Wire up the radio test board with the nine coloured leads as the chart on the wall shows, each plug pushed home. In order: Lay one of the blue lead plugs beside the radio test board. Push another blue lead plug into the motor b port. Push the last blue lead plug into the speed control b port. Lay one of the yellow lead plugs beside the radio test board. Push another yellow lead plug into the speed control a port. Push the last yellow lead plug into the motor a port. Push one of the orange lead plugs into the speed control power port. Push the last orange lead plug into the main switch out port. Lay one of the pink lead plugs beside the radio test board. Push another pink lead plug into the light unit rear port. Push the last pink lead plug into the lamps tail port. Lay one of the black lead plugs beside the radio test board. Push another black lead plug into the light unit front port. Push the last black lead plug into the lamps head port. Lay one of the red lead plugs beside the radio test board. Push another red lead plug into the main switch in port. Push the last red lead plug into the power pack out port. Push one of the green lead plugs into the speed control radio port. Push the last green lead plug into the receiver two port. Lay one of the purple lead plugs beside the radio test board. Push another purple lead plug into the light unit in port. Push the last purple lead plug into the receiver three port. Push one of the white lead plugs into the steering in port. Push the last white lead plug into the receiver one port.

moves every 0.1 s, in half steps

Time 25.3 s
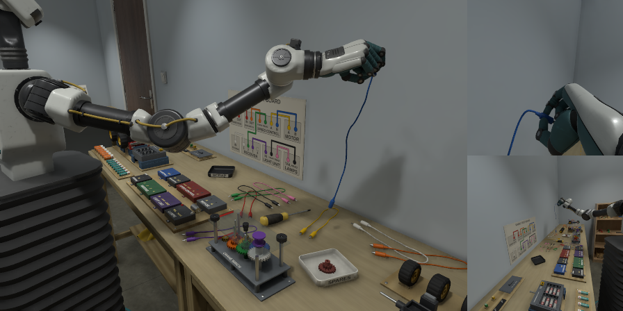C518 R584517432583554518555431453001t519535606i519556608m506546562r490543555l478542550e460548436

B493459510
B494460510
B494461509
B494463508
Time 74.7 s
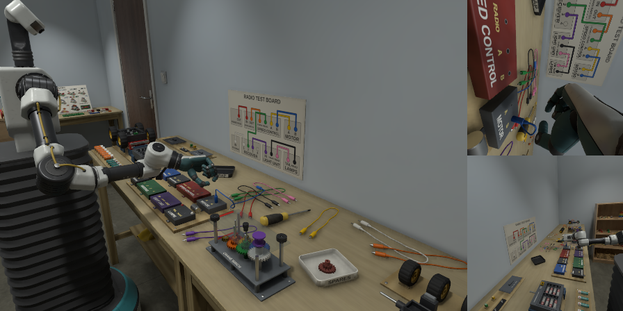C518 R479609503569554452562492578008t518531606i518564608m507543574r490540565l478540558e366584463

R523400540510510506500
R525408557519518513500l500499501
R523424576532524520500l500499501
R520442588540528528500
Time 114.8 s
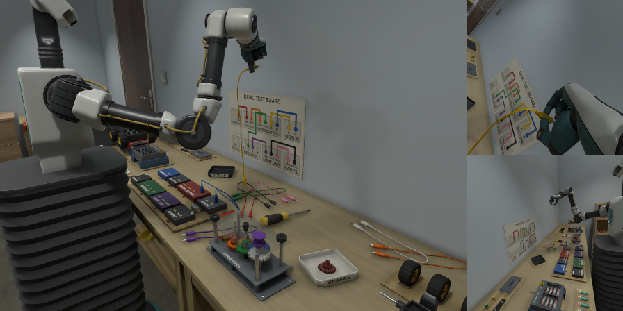C518 R514516517524588541508456590000t518536606i519556609m506546562r490543555l477543551e470553459

B500547499
B500554499
B500558499
B501562499
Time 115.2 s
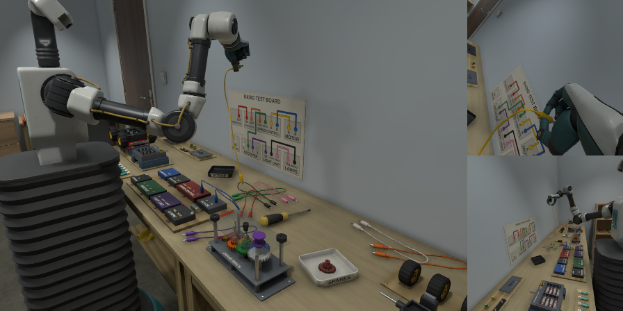C518 R501516536524588541508456590000t518536606i519556609m506546562r490543555l477543551e457553476

B501568499
B500570499
B500572499
B500572499
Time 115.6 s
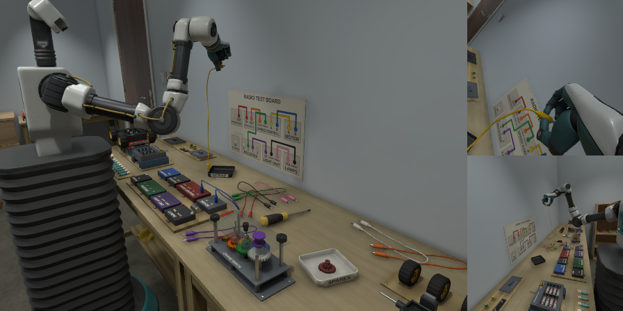C518 R484516560524588540508457590000t518536606i519556609m506546562r490543555l477543551e441553500

B500573499
B500572499
B500570499
B500568499
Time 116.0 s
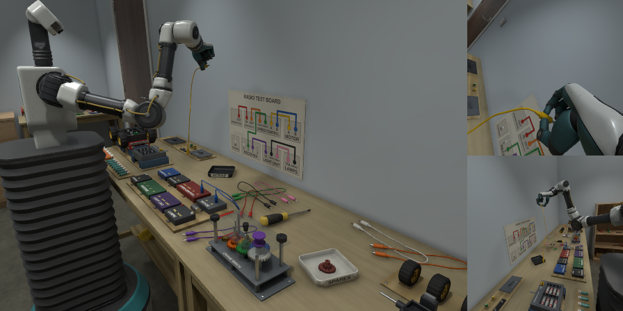C518 R468516585524588540509457590000t518536606i519556609m506546562r490543555l477543551e423553524

B500564499
B501560499
B501554499
B500547499
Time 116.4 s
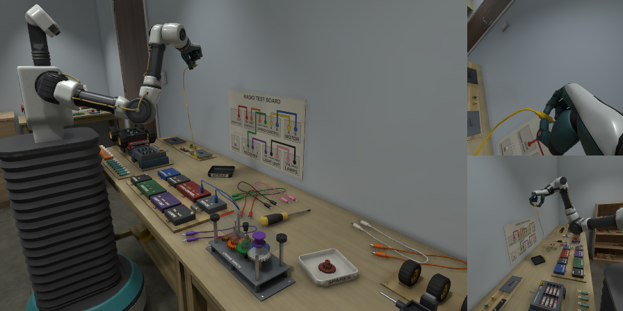C518 R454516605524588540509457590000t518536606i519556609m506546562r490543555l477543551e409553545

B500541500
B500535500
B500527500
B500519499
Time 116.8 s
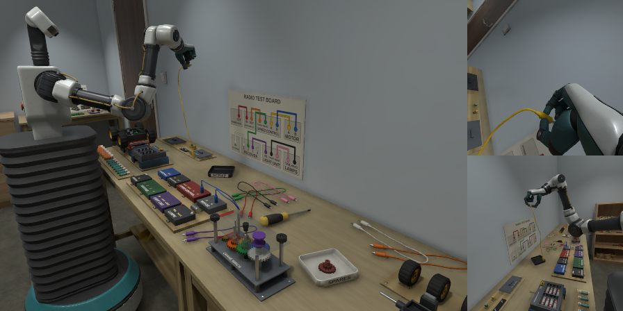C518 R446516616524588540509457590000t518536606i519556609m506546562r490543555l477543551e400553557

B500511500
hold
hold
hold
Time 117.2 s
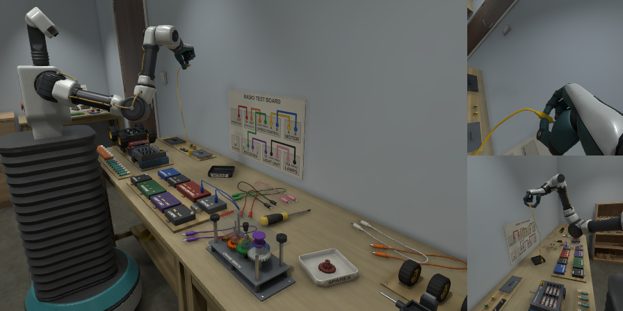C518 R446517617524588540509456590000t518536606i519556609m506546562r490543555l477543551e399553560

hold
hold
hold
hold
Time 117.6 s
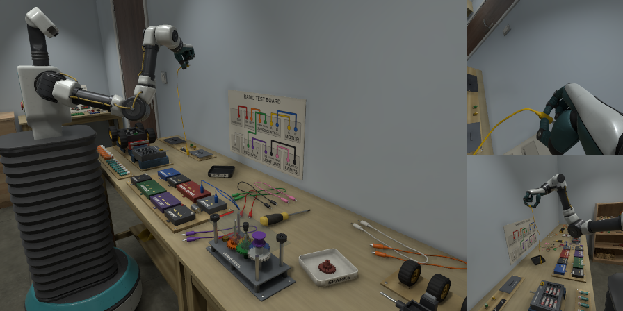C518 R445516618524588540509457590000t518536606i519556609m506546562r490543555l477543551e399553561

hold
hold
hold
hold
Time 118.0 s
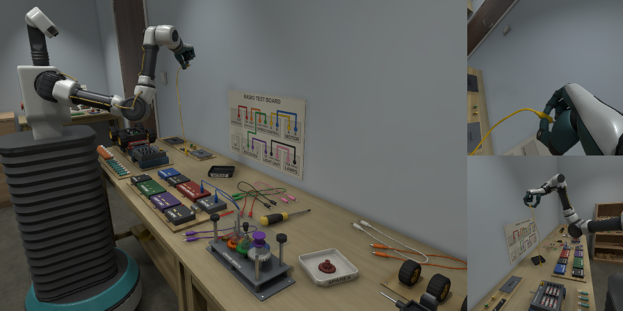C518 R446516617524588540509457590000t518536606i519556609m506546562r490543555l477543551e399553560

hold
hold
hold
hold
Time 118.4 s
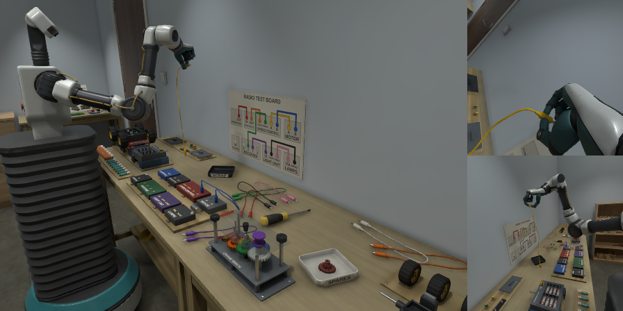C518 R445516618524588540509457590000t518536606i519556609m506546562r490543555l477543551e399553560

hold
hold
R494528501498514501500
R495562503495528503500
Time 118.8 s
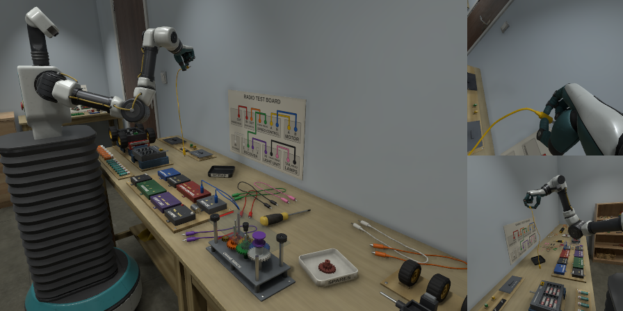C518 R445518617525588539512457589000t518536606i519556609m506546562r490543555l477543551e398555560

R495598503495540503500
R496612500496546502500t501515492i503486491l501499500
R500620487497546504500t502517490i504483489
R508618470497542508500t502519488i504481487
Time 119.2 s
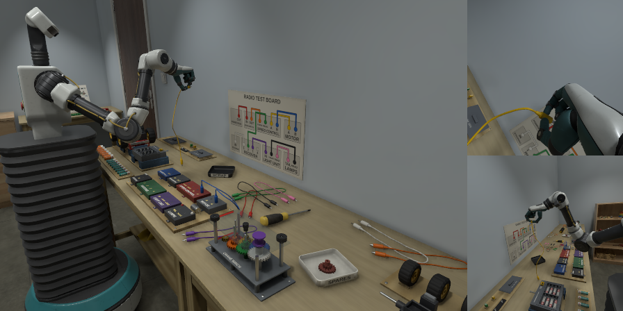C518 R446543615534590527542460582000t517536606i518556609m506546562r490543556l478542551e389574557

R520616453496538511500t503521486i505479484
R528614442494534512500t502518489i504483488
R532610433491528513500t502513493i503487492m500500499r499500499l500501499
R535604430489526514500t501512494i502488493
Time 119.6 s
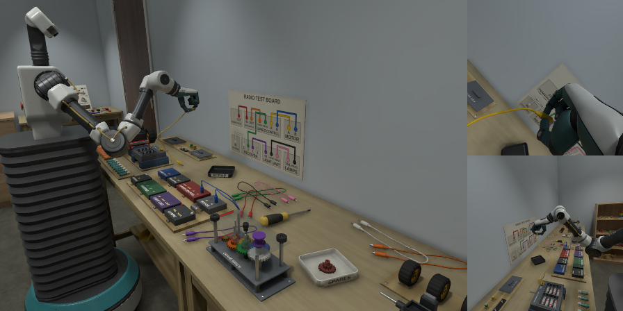C518 R451564605531594517561467572000t517536606i518556609m506546562r490543555l478542550e379584544

R538602426489524514500m500500501
R539600424490524516500t502513493i502487492r500500501l501500501
R538590426489520514500t503512493i496489493
R537584429489520514500t505513493i499487492
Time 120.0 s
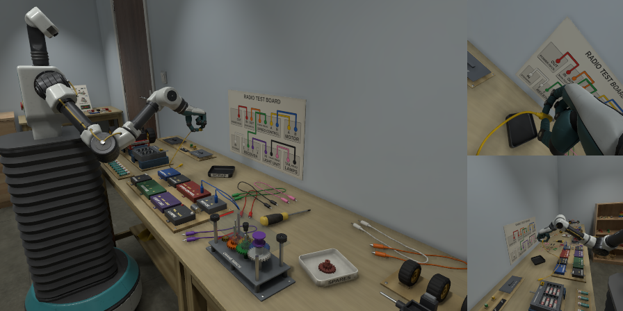C518 R460587587521598505575480563000t516536606i523556609m506546563r490543556l478542551e374584533

R538586426488520512500t504516491i501485490
R541590423486520513500t504518489i499483488
R541596418486520513500t504521487i504481486
R541598418488520512500t505523485i505479484
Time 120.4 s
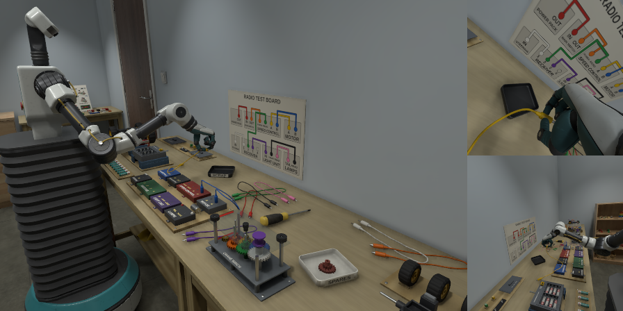C518 R468606571511599494585493552000t517536606i519556609m506546563r490543556l478542551e373585531

R541598418489518510500t505525482i505477481
R540598421490514507500
R532582433493508503500t504524483
R528568442
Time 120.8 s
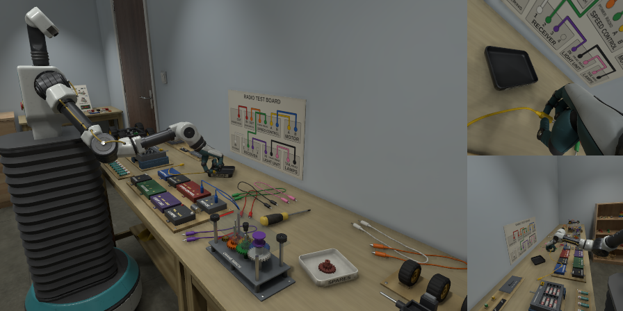C518 R476625556505599488589501545000t517536606i519556609m506546563r490543556l478542551e374585534

R526554443499502498500
R527550441
R523538447
R519528460
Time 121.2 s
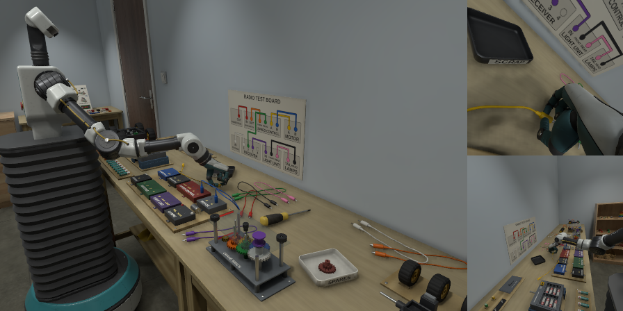C518 R482636545506599488589500545000t517536606i519556609m506546563r490543556l478542551e377583536

R508512479
Rt504521486i505480485m500500499r500500499
Rt503517490i503483489m500500498r500501498l500500499
Rt503512493i503487492
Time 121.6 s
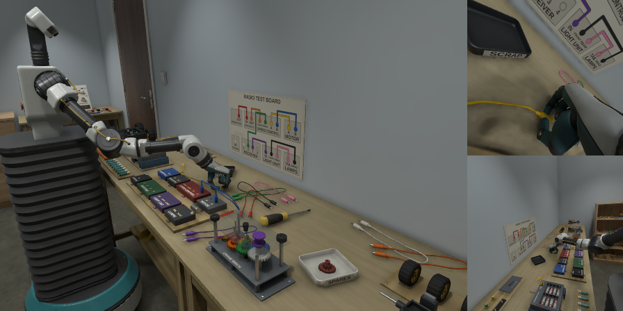C518 R483637543506599488589500545000t518536606i519556609m506546561r490544555l478542550e379582537

Rt502511494i502488493
Rt502512493m500500501r500500501
R498496501
R498494501i496489492l500500501
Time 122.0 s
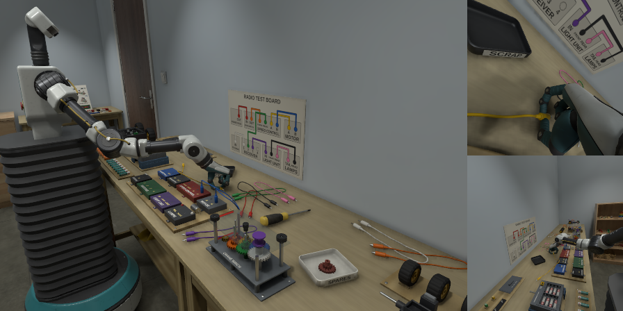C518 R483637543506599488589500545000t516536606i526554608m506546562r490544555l478542550e379582537

R498492501
hold
hold
Rt503513493i502489493r500499500
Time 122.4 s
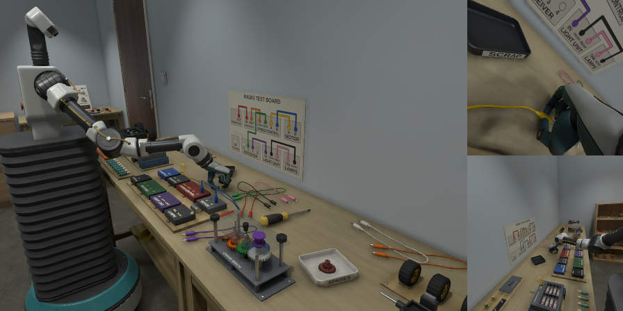C518 R483637543506599488589500545000t518535606i518556608m506546562r490544556l477542551e379581537

hold
Rt501507497i501494497
Rt499500500i500499500r500501500
Rt500498500i500502500
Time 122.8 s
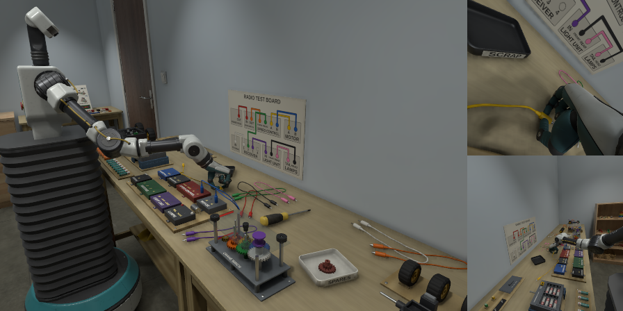C518 R483637543506599488589500545002t517534606i518557609m506546562r490544556l477542551e379581537

Rt500496500i500504500
Rt500493500i499509499m500499503r500499502l500499501
Rm500498507r500497504l501498504
Rt500498500i500504499m500498507r500499503l501499503
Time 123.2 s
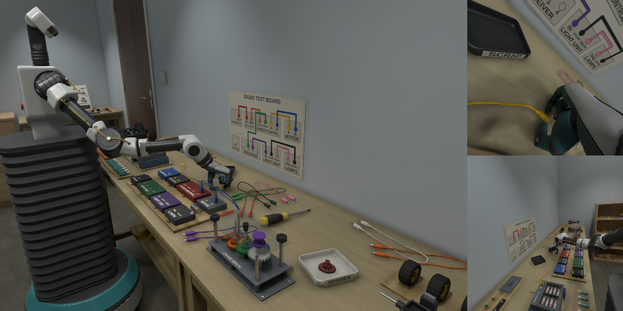C518 R483637543506599488589500545012t517528606i517566608m506544567r490542559l478541553e379581537

Rm500499507r500498506l501498505
Ri500499500m500500505r500500504l500500503
Rm500500504r500500503l500500503
Rr500500502
hold
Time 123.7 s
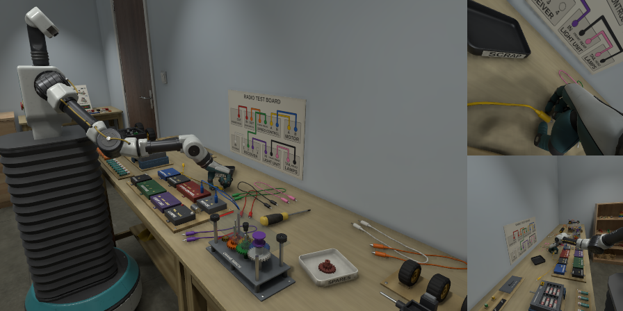C518 R483637543506599488589500545011t518529606i518565608m506543574r490541564l478540558e379581537

Rl501500501
R496490500i500499499r500499502l501499502
R496466500t500503499i501496498r500499501l501499501
R497436499t500501500i500499500l500499501
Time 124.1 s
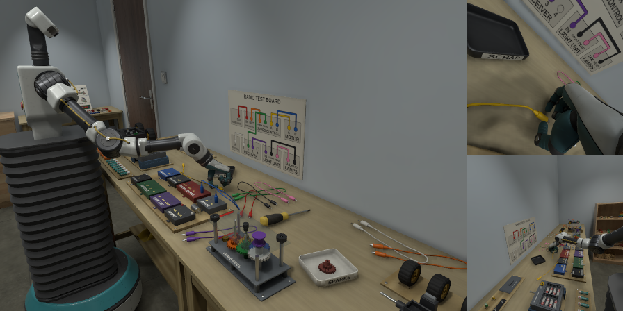C518 R483633543506599488589500545008t518530606i518563607m506543574r490540566l479539559e379581536

R498402501t500504499i500496499m500500499r500500499l500500499
R496384500502500499500t501508497i501493497m500500497r500500497l500500497
R496378502t500500501i500501501m500501501r500500501l500500501
R495382503
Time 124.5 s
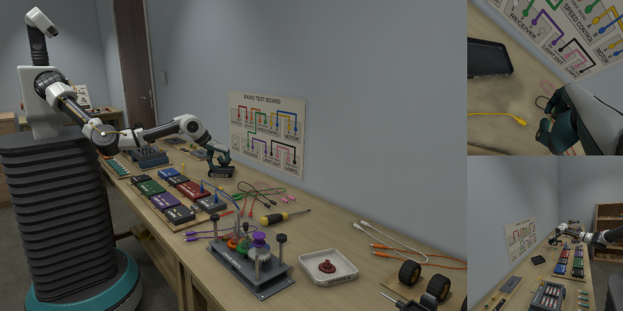C518 R483611543507599488589499545004t518534605i518561607m506543573r490540565l478539559e379576529

R491392509503502501500i499504502m500500502r500500502l500500502
R483402519506504499500
R469416537511508499500
R455424555517512499500
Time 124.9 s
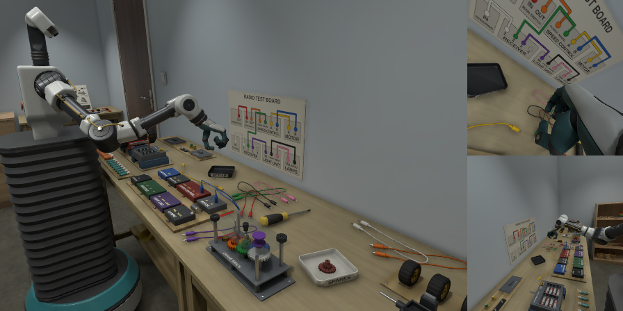C518 R479593548507600493591497541008t518531607i518563608m506543574r490540566l478539560e380571523

R442442574524516500500
R433458587529516501500
R426476595534516506500
R423486599537516509500
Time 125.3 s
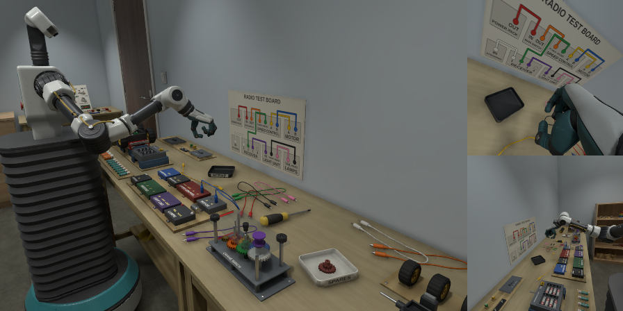C518 R465586566506599512595491529008t518531607i518563608m506543574r490540566l478539560e375569515

R422496602539516512500
R425498602540514514500
R429500596538514515500
R436498588536512516500
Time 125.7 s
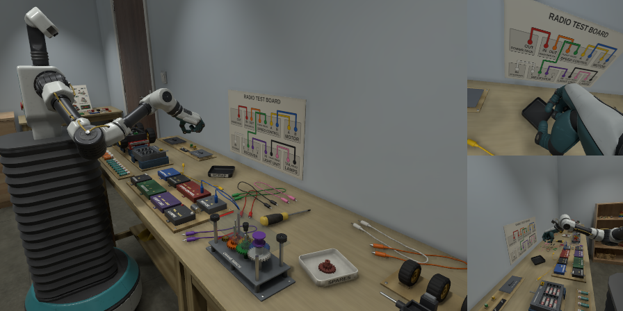C518 R451586586499593538598494517008t518531607i518563608m506543574r490540566l478539560e371573514

R444500573530508517500
R457498558525506515500
R474498534515504508500
hold
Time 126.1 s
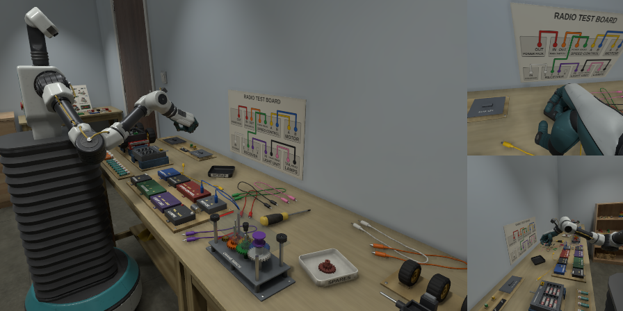C518 R443586596494586551599500512008t518531607i518563608m506543574r490540566l478539560e368580518

R497496504
hold
hold
B500504500
B499516502
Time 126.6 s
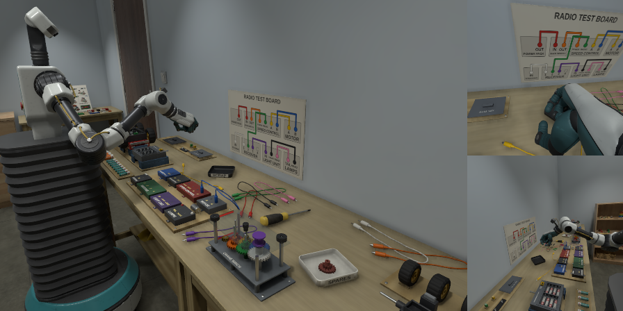C518 R443586597494586551599500513008t518531607i518563608m506543574r490540566l478539560e368580519

B498531503
B498538504
R491492513 B499534503
B499520502
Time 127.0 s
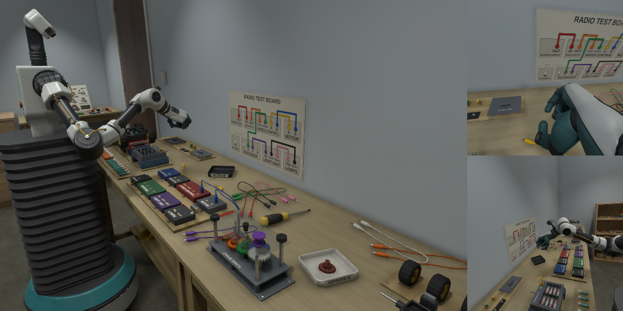C518 R432585612494586550599499514008t518531607i518563608m506543574r490540566l478539560e360581531

R510506489501500502500
R511506481
hold
hold
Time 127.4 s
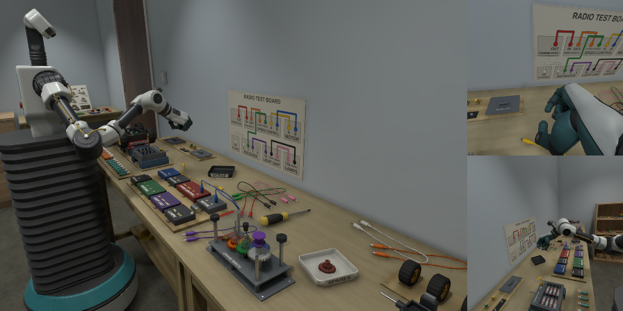C518 R435587609493586551599500514008t518531607i518563608m506543574r490540566l478539560e360580531

hold
hold
hold
hold
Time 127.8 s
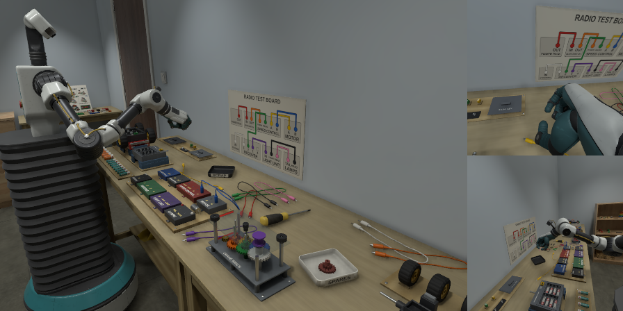C518 R433586611493586551599500514008t518531607i518563608m506543574r490540566l478539560e359581532

hold
hold
R497522504
R497552504502500499500
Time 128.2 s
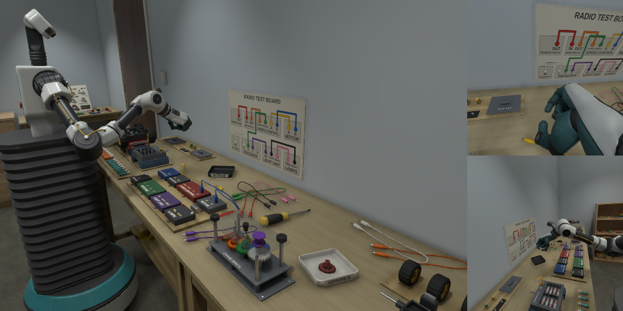C518 R434589611493586551599500514008t518531607i518563608m506543574r490540566l478539560e359581532

R499582503
R498596501502500499500
R498604501
R498602501
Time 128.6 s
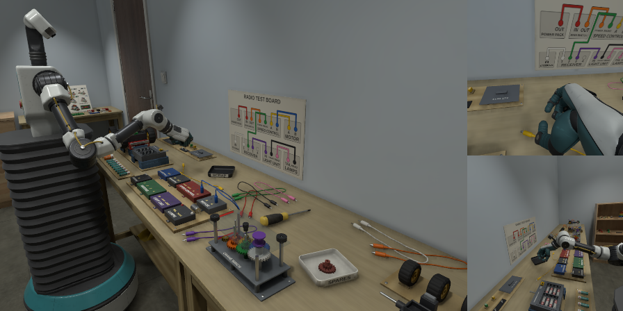C518 R434608611493585552599499514008t518531607i518563608m506543574r490540566l478539560e351590535

R499590503
R499578503
R499560503498500501500
R498548501
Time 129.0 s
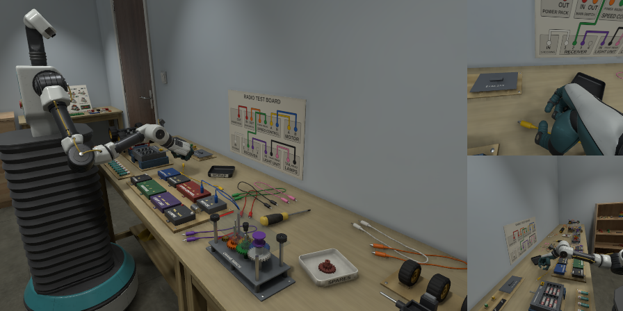C518 R434624611492585552599500514008t518531607i518563608m506543574r490540566l478539560e344597541

R498524501
hold
hold
hold
R495514518497498499500
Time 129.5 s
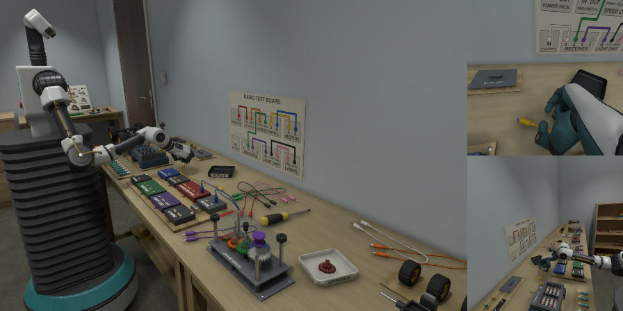C518 R434626611493585551599500514008t518531607i518563608m506543574r490540566l478539560e343598543

R490532536
R488540545500496500500
R490534540
R493530523499498498500
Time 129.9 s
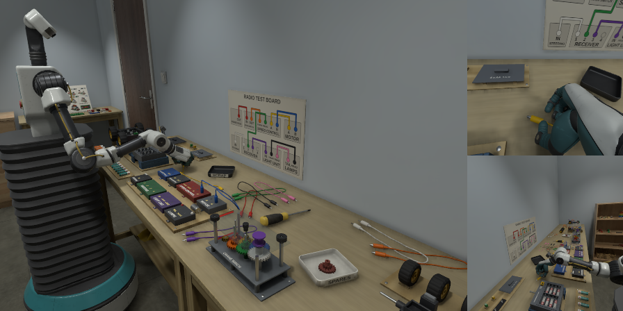C518 R432633618491586551599500516008t518531607i518563608m506543574r490540566l478539560e341604553

R497524508
R499512503
R497502508500500500500
hold
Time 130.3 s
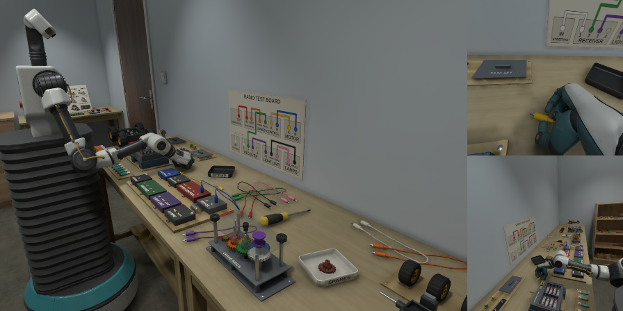C518 R432637620492586550599500517008t518531607i518563608m506543574r490540566l478539560e339605556

R497498504
hold
hold
hold
R498500501t500505500i501495500
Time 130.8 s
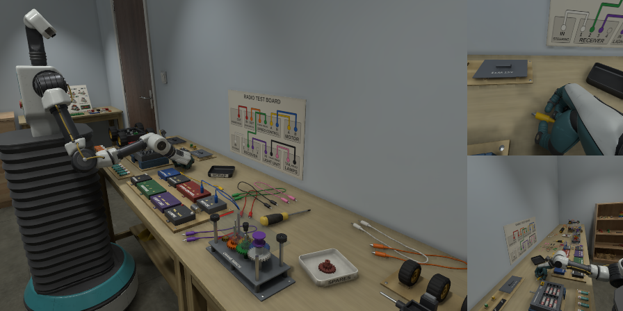C518 R432637620492586550599500517007t518531607i518563608m506543574r490540566l478539560e339605556

R498504501
Ri501495500
Rt499499500i500495500
Rt500506496i501491495m500500499r500500499l501500499
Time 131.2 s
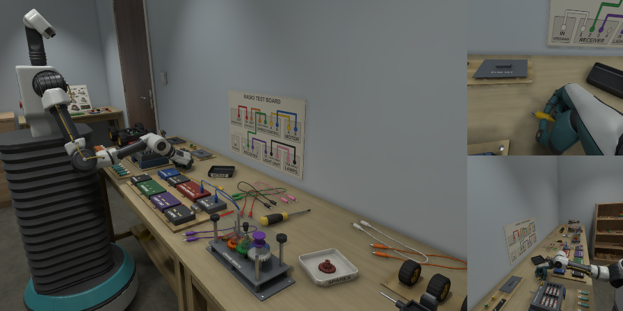C518 R432638620492586550599499517002t518534607i518558608m506543574r490540566l478539560e339605557

Rt502517489i504483488m500500497r500500497l501500497
Rt503525483i505478482m500500497
Rt503522486i505480486m500500497r500500497l501500497
Rt503524484i505478484m500500497r500500497
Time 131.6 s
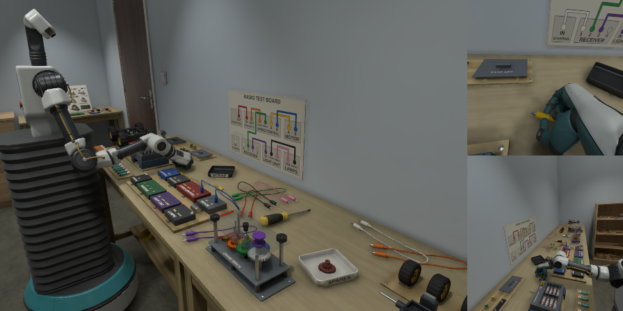C518 R432638620492586550599500517000t518536606i519557607m506543570r490540563l479539556e339605557

Rm500500497r500500497l501500498
R498498501m500500497r500500497l500500498
R498494501m500500497r500500497l500500498
R498486501
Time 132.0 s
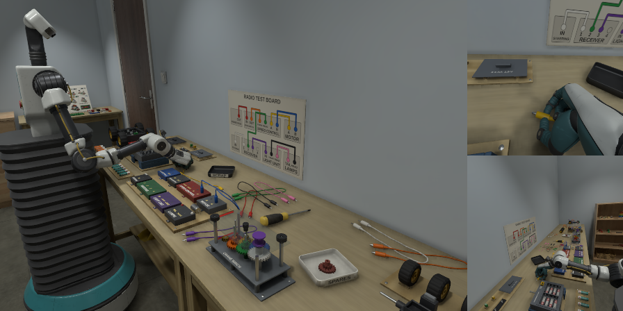C518 R432638620492586550599500517000t518536606i519557608m506543566r491540559l479539554e339605557

R498476501t503521485i505479484m500500497r500501498l500501498
R499464503t502517489i504482488m500500497r500501498l500501498
R499460503t502513492i503486491r500501497l500501498
R498472501t501510494i502489493m500501498r499501498
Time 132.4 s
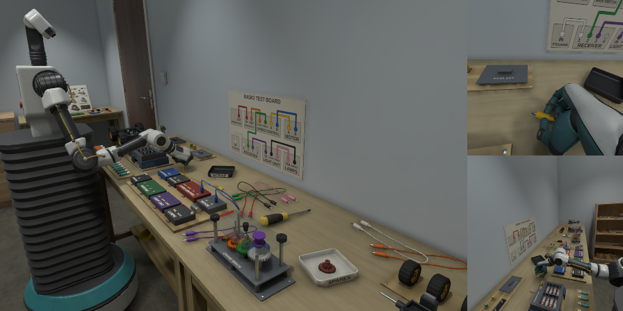C518 R432632620492586550599500517000t518536606i518557608m506543563r491541556l479540551e340604555

R498486501l500501499
Rm500502499r499502500
R498496501
hold
R498480501504498498500
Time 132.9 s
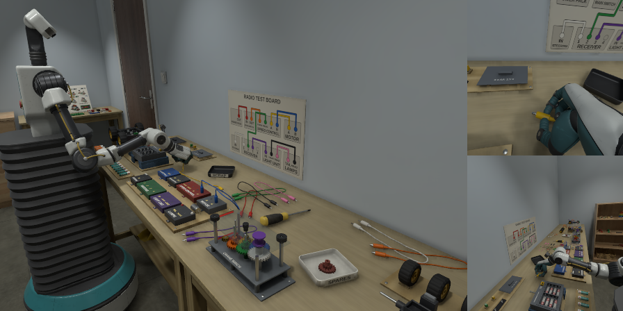C518 R432631620492586550599500517001t518535606i519557608m506545562r490543556l478541551e341604555

R498448501507494497500
R497412499513488496500
R499384498519484493500
R499368498521482492500t501512494i502488493m500500501
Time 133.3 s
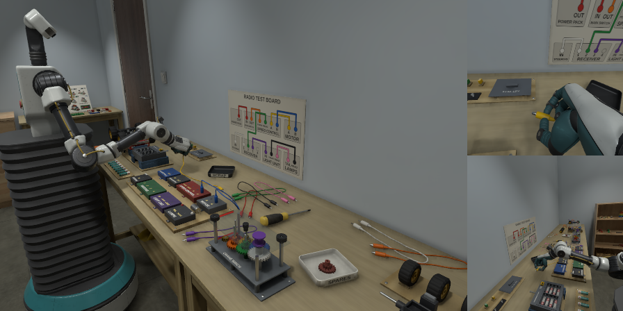C518 R432616620491582557597495523001t518535606i519557608m506546562r490543556l478541551e346599546

R499358498521480492500t502514492i503486491
R498358501522478494500t502517490i501483489
R498356501522478494500t504520487i500483488
R500356500519478493500t505522486i503481486
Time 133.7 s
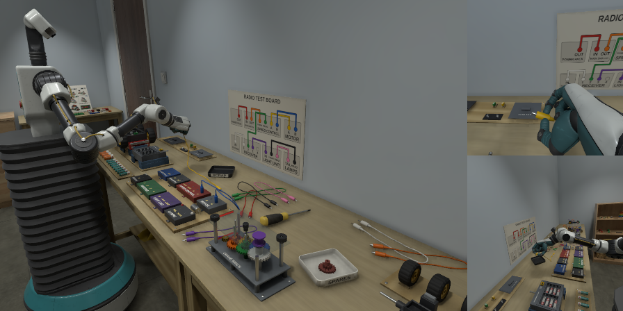C518 R432588620486574566593486535000t517536606i519556607m506546563r490543556l478541551e357580529

R500354500519480493500t505524484i505479484
R498356501515482495500i505479484
R498358501513484494500t504523484
R499356503509486496500t503520487i504482487m500500499r500501499l500501500
